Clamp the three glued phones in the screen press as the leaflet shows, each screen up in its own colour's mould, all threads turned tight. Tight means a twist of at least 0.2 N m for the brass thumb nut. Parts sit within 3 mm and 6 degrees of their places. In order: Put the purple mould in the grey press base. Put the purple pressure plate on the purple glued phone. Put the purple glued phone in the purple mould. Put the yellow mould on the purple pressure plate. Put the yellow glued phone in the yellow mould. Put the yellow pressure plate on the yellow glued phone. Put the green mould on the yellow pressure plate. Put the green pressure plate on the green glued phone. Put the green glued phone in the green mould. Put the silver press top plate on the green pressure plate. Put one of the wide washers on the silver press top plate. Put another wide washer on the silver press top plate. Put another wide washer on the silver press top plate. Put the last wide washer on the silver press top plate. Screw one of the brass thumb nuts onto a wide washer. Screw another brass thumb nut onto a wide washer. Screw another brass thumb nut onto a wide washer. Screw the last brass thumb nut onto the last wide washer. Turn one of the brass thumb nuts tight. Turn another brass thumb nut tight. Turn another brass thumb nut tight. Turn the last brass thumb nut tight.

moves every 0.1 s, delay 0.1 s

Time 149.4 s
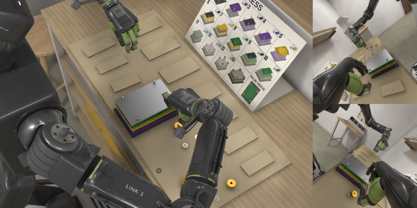C555 R514767427489598518441479578025t516520607i516576609m506544575r490540566l478539559e512726331 L472758493516598485439522576030t515475625i524431626m506430626r490460566l479461560e378722529

R521538486489496492500t500499500i501495500e503504512 L488520541508494509500
R514533490492497494500t500499500i500497500e501507510 L490517534507495508500
R506526494496498497500t500501500e500507507 L492512524505496506500
R502515497499499498500t500504500 L495506513503498503500
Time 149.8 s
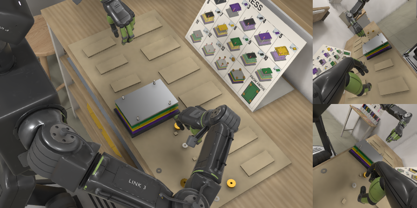C555 R524784420499600501435498576018t517523606i517568608m506544575r490540566l478539559e513727336 L467768511503600497430504571030t515475625i524431626m506430626r490460566l479461560e376720530

Rt500503500i501496499m500500499r500500499
Rt500501500i500499500m499500500r500500499 L499499500
Rt500503499i500497499m500500499
Rt500501500i499502500m500500501r500500501
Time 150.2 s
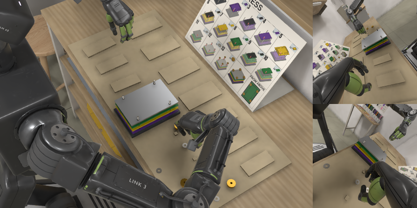C555 R524788419500600500434500575013t517526606i518566607m506544574r490540566l478539559e513728337 L465770515500600500429500570030t515475625i524431626m506430626r490460566l479461560e376720530

Ri500502500
hold
Rt500499500
Rm500500499
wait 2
L500499498
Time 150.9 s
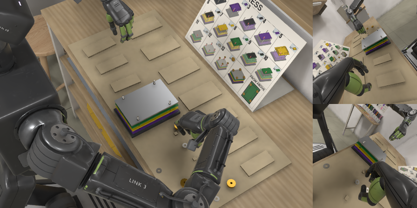C555 R524788420500600500434500575014t517527606i517567607m506544574r490540566l478539559e513728337 L465769515500600500429500570030t515475625i524431626m506430626r490460566l479461560e376720530

hold
hold
R499500499
R497506499
R494513499
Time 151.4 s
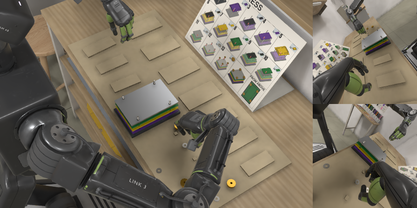C555 R524788420500600500434500575014t517527606i517567607m506544574r490540567l478539559e513728337 L466770515500600500429500570030t515475625i524431626m506430626r490460566l479461560e376720530

R494517498500501500500
R496519498
R498516499
R499511499
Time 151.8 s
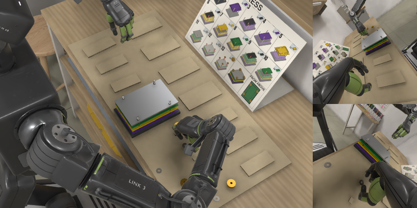C555 R522796419500600500434500576014t517527606i517567607m506544574r490540567l478539559e512731337 L466769515500600500429500570030t515475625i524431626m506430626r490460566l479461560e376720530

hold
R499501499
hold
hold
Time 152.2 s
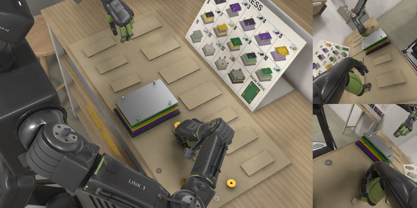C555 R522799419500600500435500576014t517527606i517567607m506544574r490540567l478539559e511733337 L466770515500600500429500570030t515475625i524431626m506430626r490460566l479461560e376720530

Rt500505500i500495500
hold
Rt501504500i501495500
Ri501495500
Ri500495500
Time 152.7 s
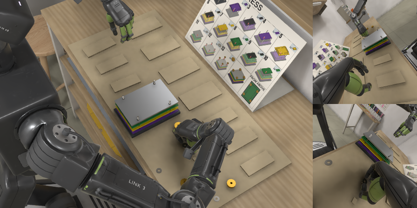C555 R522799419500600500435500576007t517531606i518563608m506543574r490540567l478539559e511733337 L466770515500600500429500570030t515475625i524431626m506430626r490460566l479461560e376720530

Rt500502500i500495500
Rt500499500i500499500
Rt500502498i501498498m500500499r500500498l501501499
R500499499t500503498i501497498m500500497r500500497l501501497
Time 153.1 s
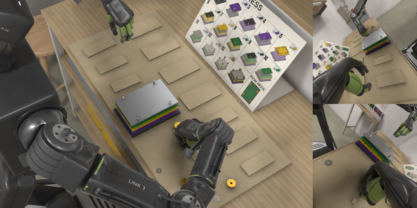C555 R522799419500600500434500576005t518532607i518559608m506543574r490540567l478539559e511733337 L466769515500600500429500570030t515475625i524431626m506430626r490460566l479461560e376720530

R499496500t500504498i500496498m500500497r500500497
R499492500t500503499m500500497r500500497l500500498
R500491499m500500497r500500497l500500498
R500492499m500500497r500500497l500500498
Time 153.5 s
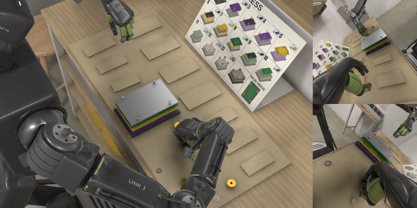C555 R522797419500600500435500576004t518533606i518559608m506544570r490540563l479540556e512732337 L466770515500600500429500570030t515475625i524431626m506430626r490460566l479461560e376720530

R500494499
Rt500503498m500500497r500501497l500501498
hold
hold
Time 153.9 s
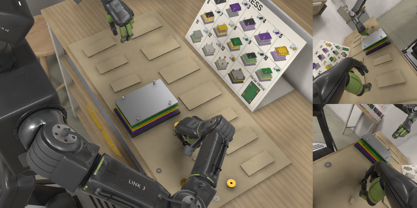C555 R522795419500600500434500576004t518533607i518559608m506544567r490540560l479540554e512732337 L466769515500600500429500570030t515475625i524431626m506430626r490460566l479461560e376720530

R499492499t500502498i501497499m500501499r499501499
R499484500m500501500r499501500
R499475500500499500500t500501499m500500501r500500501l500500501
R496469500500498501500i500498499m500500502r500500502
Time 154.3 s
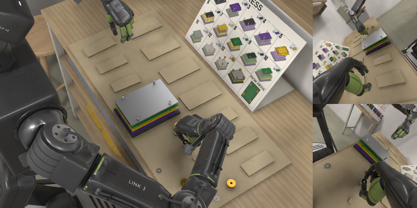C555 R522792419500600500435500576004t518533606i519559608m506544565r490542558l478541553e512730336 L466770515500600500429500570030t515475625i524431626m506430626r490460566l479461560e376720530

R490465503500494501500m500500503r500500502l501500502e507486504
R484464505500488500500t500500499m500500503r500500502l501499502
R477472509500483500500
R471481511500480500500m500500502r500499501
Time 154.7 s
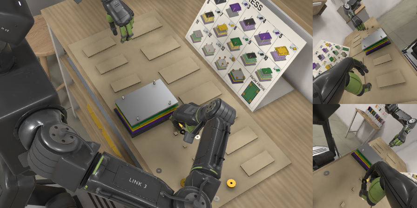C555 R518777421500600500427500569004t518533606i518559608m506544568r490541561l479540555e515725337 L466769515500600500429500570030t515475625i524431626m506430626r490460566l479461560e376720530

R468489512500478500500r500500501l500500501
R468495512500477500500r500500501
R468498512500477500500l500500501
R469499511500478500500
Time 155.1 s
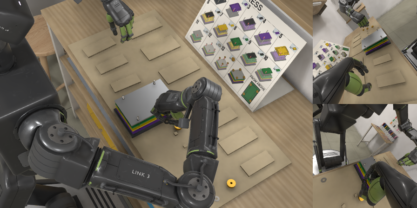C555 R505772426500600500409500541005t518532606i518559608m507544570r490541562l479540556e517725347 L466770515500600500429500570030t515475625i524431626m506430626r490460566l479461560e376720530

R469499511500478501500r500500501
R470499512500479501500m500500501e501501533
R471500511500480500500
R474503509500482500500
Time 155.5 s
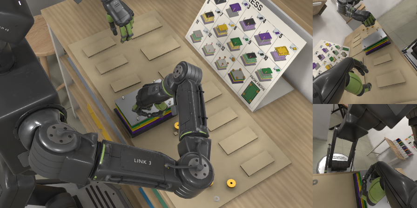C555 R492772432499600500400500509005t518532606i518559608m507544570r490541563l479540557e518727360 L466770515500600500429500570030t515475625i524431626m506430626r490460566l479461560e376720530

R483508506500488500500
R492510502500494500500
R497507499
hold
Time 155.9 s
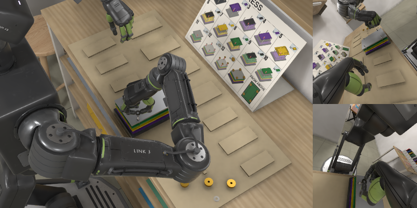C555 R484775436500600499401500489005t518532606i518559608m507544571r490541563l479540557e516729369 L465770515500600500429500570030t515475625i524431626m506430626r490460566l479461560e376720530

hold
hold
R500499499
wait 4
R500499498
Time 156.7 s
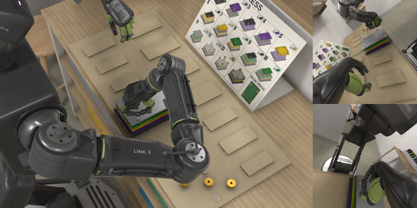C555 R484776435500600499401500489005t518532606i518559608m507544571r490541563l479540557e516729369 L466770515500600500429500570030t515475625i524431626m506430626r490460566l479461560e376720530

hold
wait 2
R500501497501500500500t499502499i500497499m500500499r500500499
R501502496l500500499
R501503497m500500498r500500498
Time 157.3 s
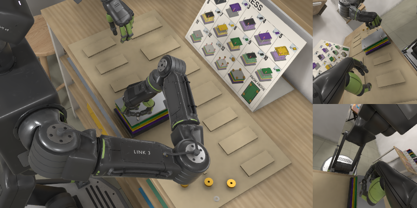C555 R484777435500600500401500489004t518532606i518559608m507544570r490541563l479540557e516729368 L466770515500600500429500570030t515475625i524431626m506430626r490460566l479461560e376720530

R500503499t500501499
R499503499
R499501500
R499501500
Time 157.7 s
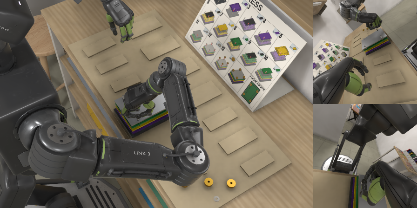C555 R484778435500600500401500489004t517533606i518559608m507544569r490541561l478540556e516730368 L466770515500600500429500570030t515475625i524431626m506430626r490460566l479461560e376720530

R499501499
R500502498
hold
R500501499
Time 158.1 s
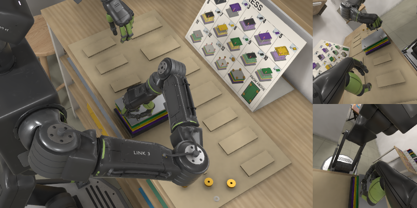C555 R484779435500600500401500489004t517533606i518559608m507544569r490541561l478540556e516731368 L466770515500600500429500570030t515475625i524431626m506430626r490460566l479461560e376720530

hold
hold
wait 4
R500500498
R500501498
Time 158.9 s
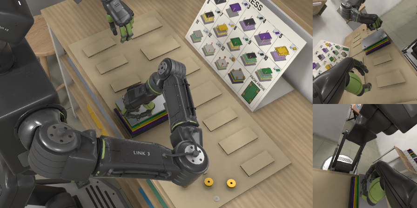C555 R484779435500600500401500489004t517533606i518559608m507544569r490541561l478540556e516731368 L465770515500600500429500570030t515475625i524431626m506430626r490460566l479461560e376720530

hold
R500501499
hold
Ri501496498m500500499r500501499l501501499
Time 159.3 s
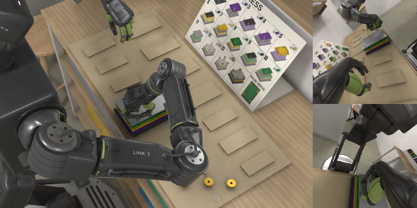C555 R484780435500600500401500489004t517533606i518559608m507544569r490541561l478540556e516731368 L465770515500600500429500570030t515475625i524431626m506430626r490460566l479461560e376720530

Ri501497498
Rr500500499
hold
hold
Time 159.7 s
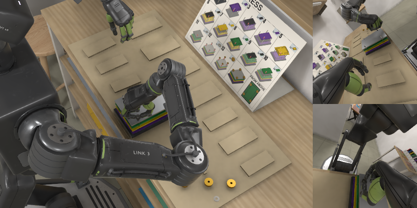C555 R484780435500600500401500489004t517533606i519559608m507544568r490542560l479540555e515731368 L466770515500600500429500570030t515475625i524431626m506430626r490460566l479461560e376720530

R500504498
R500508498
R500506498
hold
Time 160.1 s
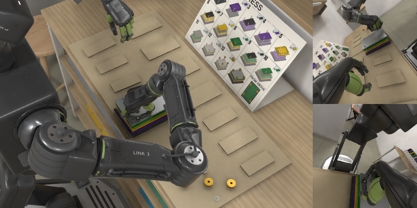C555 R484782435500600500401500489004t517533606i519559608m507544568r490541560l479540555e515732368 L465770515500600500429500570030t515475625i524431626m506430626r490460566l479461560e376720530

Ri500496498
Rt500502499m500500499l500500499
Rr500500499
R500499499t500501500i500499500l501500500
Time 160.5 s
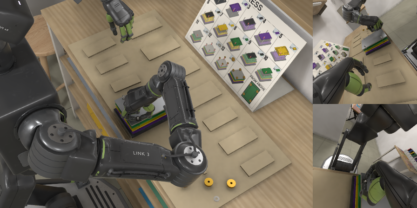C555 R484782435500600500401500489004t517533606i518559608m507544568r490541560l479540554e515732368 L465770515500600500429500570030t515475625i524431626m506430626r490460566l479461560e376720530

Rt500499500i500501500m500500501r500500501l500500501
Rt500496500i500503500r500500501
Rt500494500i500505500
Rt500497500i500505500m500500501r500500501
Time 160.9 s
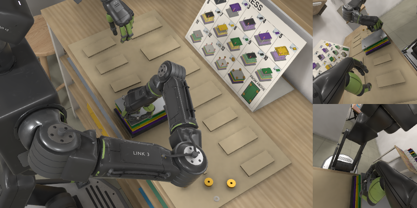C555 R484783435500600500401500489006t517531606i518561608m507544568r490541560l479540555e515732368 L466770515500600500429500570030t515475625i524431626m506430626r490460566l479461560e376720530

Rt500499500i499504500m500500503r500500502l500500502
Rm500500505
Rr500500502
Rm500500503r500500502l500500502
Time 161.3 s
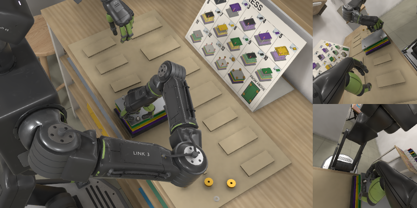C555 R484782435500600500401500489012t517528606i517566608m507544571r490541562l478540556e515732368 L466770515500600500429500570030t515475625i524431626m506430626r490460566l479461560e376720530

R499498499
Rr500500502
R500496498l500499501
R500489498r500499501
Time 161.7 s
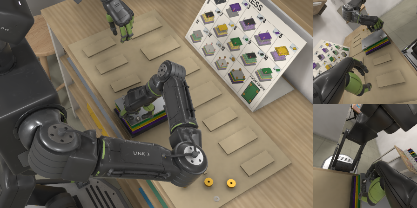C555 R484782435500600500401500489012t517528606i517566608m507544574r490541564l478540558e515732368 L466770515500600500429500570030t515475625i524431626m506430626r490460566l479461560e376720530

R501480498r500499501l501499501
R508470498500503500500
R518466497500507500500e508481492
R532480495500511500500e507484486
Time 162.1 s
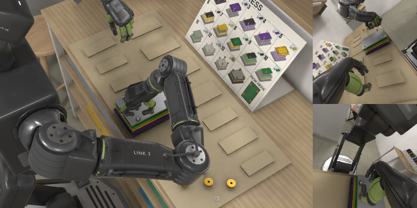C555 R485776435500600500401500490012t517528606i517566608m507544574r490540566l479539559e517729367 L466770515500600500429500570030t515475625i524431626m506430626r490460566l479461560e376720530

R544497493500515500500
R550505493500518500500
R550507493500518500500
R549508493500517500500
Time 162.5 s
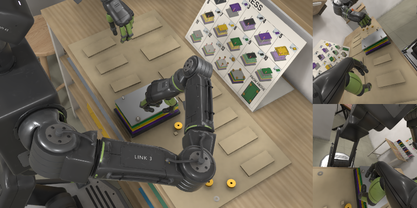C555 R503770433500600500401500513012t517528606i517566608m507544574r490540566l479539560e519724360 L466770515500600500429500570030t515475625i524431626m506430626r490460566l479461560e376720530

R549508493500517499500
R548509494500517499500
R545512494501516500500
R530525496501511499500e499504505
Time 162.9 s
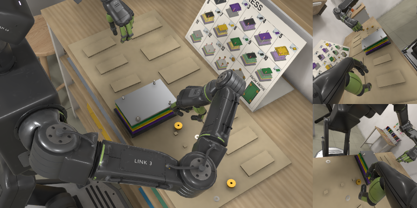C555 R526774430499600500408499539012t517528606i517566608m507544574r490540566l479539560e519724357 L466769515500600500429500570030t515475625i524431626m506430626r490460566l479461560e376720530

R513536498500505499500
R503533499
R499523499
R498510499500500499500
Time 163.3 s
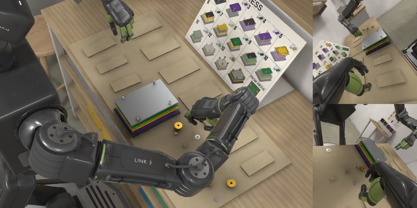C555 R534787429499600501412499548012t517528606i517566608m507544574r490540566l479539560e517728360 L466770515500600500429500570030t515475625i524431626m506430626r490460566l479461560e376720530

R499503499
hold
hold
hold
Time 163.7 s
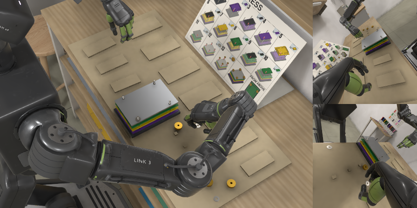C555 R534790429500600500412500548012t517528606i517566608m507544574r490540566l479539560e517729360 L466769515500600500429500570030t515475625i524431626m506430626r490460566l479461560e376720530

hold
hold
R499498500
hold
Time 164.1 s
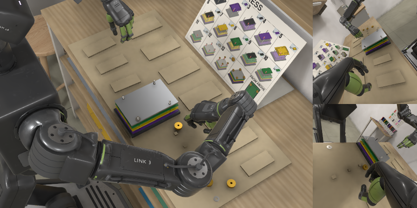C555 R534790429500600500412500548012t517528606i517566608m507544574r490540566l479539560e517729360 L466770515500600500429500570030t515475625i524431626m506430626r490460566l479461560e376720530

hold
hold
R499499501500507500500
R499498504500515500500
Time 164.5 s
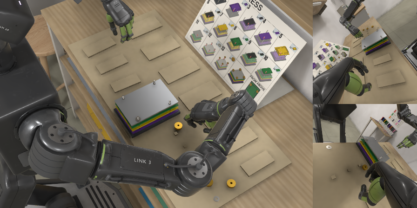C555 R534790429500600500413500549012t517528606i517566608m507544574r490540566l479539560e517729360 L466770515500600500429500570030t515475625i524431626m506430626r490460566l479461560e376720530

R499498506500522500500
R500497509500528500500
R499497510500531500500e498500480
R500497510501531500500e499498481
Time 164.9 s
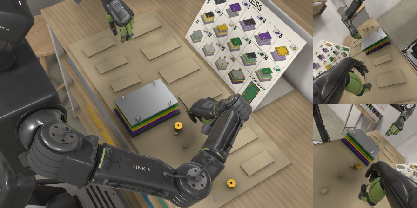C555 R534789433500600500437500577012t517528606i517566608m507544574r490540566l479539560e516730354 L466770515500600500429500570030t515475625i524431626m506430626r490460566l479461560e376720530

R499498510501531500500
R499497510500531500500
R499497510500531500500
R499497510500531500500
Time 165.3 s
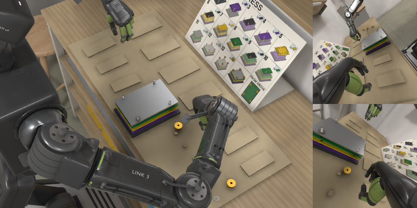C555 R534789438500600500479500598012t517528606i517566608m507544574r490540566l479539560e515729346 L466769515500600500429500570030t515475625i524431626m506430626r490460566l479461560e376720530

R499498510500531501500
R500497510501531501500
R499497510500531500500
R499497510500532500500
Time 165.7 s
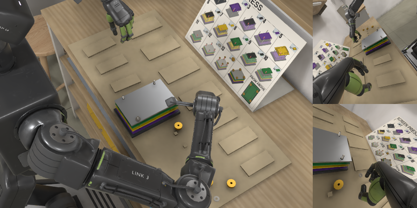C555 R534788443500600500526500597012t517528606i517566608m507544574r490540566l479539560e515730345 L466770515500600500429500570030t515475625i524431626m506430626r490460566l479461560e376720530

R500497510500532500500
R500498510500531500500
R500498511500531500500
R500499510499530500500
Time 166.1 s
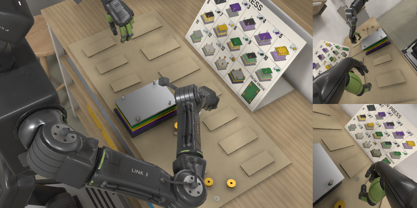C555 R534787448500600501567500574012t517528606i517566608m507544574r490540566l479539560e513735351 L466770515500600500429500570030t515475625i524431626m506430626r490460566l479461560e376720530

R500504507499522500500
R499510503500513499500
R499508500500506499500
hold
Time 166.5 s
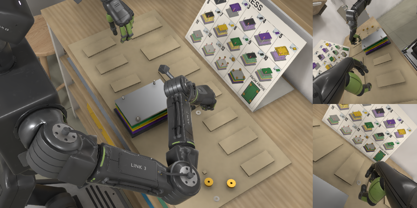C555 R534790451500600500585500552012t517528606i517566608m507544574r490540566l479539560e511741360 L466770515500600500429500570030t515475625i524431626m506430626r490460566l479461560e376720530

hold
hold
hold
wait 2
R501506501e501499503
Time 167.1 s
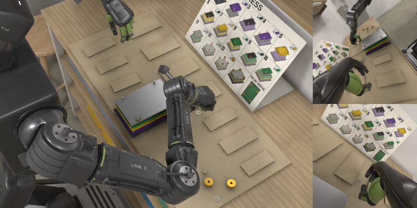C555 R534790451500600500586500552012t517528606i517566608m507544574r490540566l479539560e511741360 L466770515500600500429500570030t515475625i524431626m506430626r490460566l479461560e376720530

R502513502500500501500
R502517502
R501519501
R500516499
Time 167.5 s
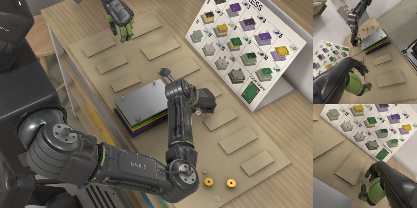C555 R535796452499600500586501552012t517528606i517566608m507544574r490540566l479539560e510742362 L466770515500600500429500570030t515475625i524431626m506430626r490460566l479461560e376720530

R500510499
R500504499
hold
L500499499
hold
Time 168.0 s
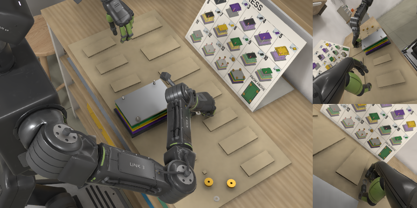C555 R535800452500600500586500552012t517528606i517566607m507544574r490540566l479539560e509744362 L465770515500600500429500570030t515475625i524431626m506430626r490460566l479461560e376720530

Rt501505500i501495501
hold
Rt500504500
Ri500495500
Rt500501500i500495500
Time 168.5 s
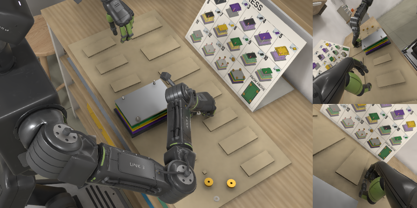C555 R535800452500600500586500552006t518532606i518562608m507544574r490540566l479539560e509744362 L466770515500600500429500570030t515475625i524431626m506430626r490460566l479461560e376720530

Rt500498500i500499500
Rt500501498i500499499m500500499r500500499l500500499
Rt500503498i500498498m500500497r500500497l500500497
Rt501504498i501496498
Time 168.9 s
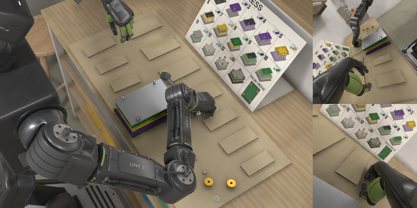C555 R535800452500600500586500552005t517532606i518560607m507544574r490540566l479539559e509744362 L466770515500600500429500570030t515475625i524431626m506430626r490460566l479461560e376720530

R499497499m500500497r500500497l501500497
R499493499t500503499i501495499m500500497r500500497
R500490499m500500497l501501498
R500491499m500500497r500500497l500500498
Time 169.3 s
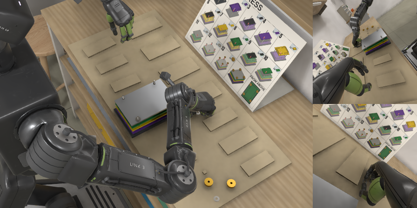C555 R535799452499600500586501552005t518532606i519560608m507544570r491540562l479539556e509744362 L466770515500600500429500570030t515475625i524431626m506430626r490460566l479461560e376720530

R500494499
Rm500500497r499501498l500501498
hold
hold
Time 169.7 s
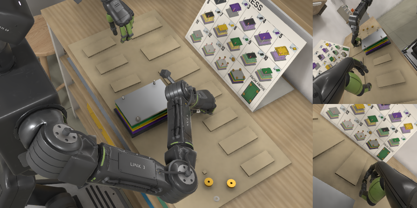C555 R535797452499600500586501552005t518532607i519559608m507544566r490540559l479540553e509743362 L466770515500600500429500570030t515475625i524431626m506430626r490460566l479461560e376720530

Rm500501499r500501499l500501499
R500498499
R500491499t499502498i500497498m500500501r500501500l500500501
R500483499r500500501
R500475499m500499503r500500502l500499502
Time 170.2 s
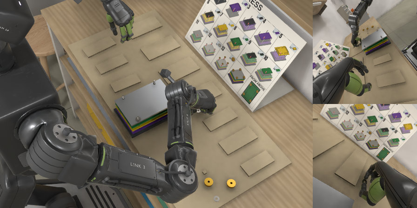C555 R535797452499600500586501552005t518532607i518559608m507545564r490542558l478541552e510742362 L466770515500600500429500570030t515475625i524431626m506430626r490460566l479461560e376720530

R499468498t500501499i501497499r500500502e508486500
R500461498m500500503r500500502l501499502e510482501
R499459499500499500500t500500499i500498499
R496467499500492500500m500500502r500499502
